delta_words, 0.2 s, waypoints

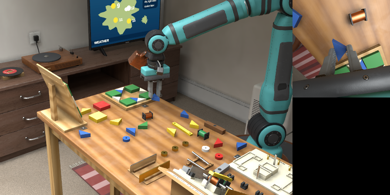R 54 623 1385, 1 100 -1, -91 0 -40, 25. Base. Camera 702, 1 42 91, 100 -3 0

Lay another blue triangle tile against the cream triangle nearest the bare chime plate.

R left 38 down 1 away 57 ccw 9 close 9 B500500500
